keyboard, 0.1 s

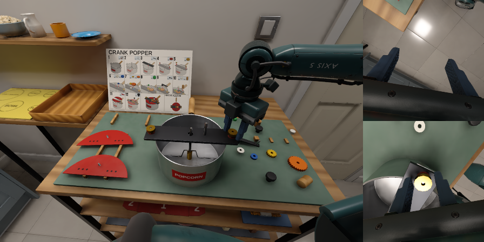R 154 313 319, 1 100 -1, 59 -1 -81, 36. L -427 280 160, 1 100 0, 31 0 -95, 78. Base. Head -13 41. Camera 1312, 0 65 76, 100 0 0

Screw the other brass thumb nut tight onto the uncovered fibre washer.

R> q12
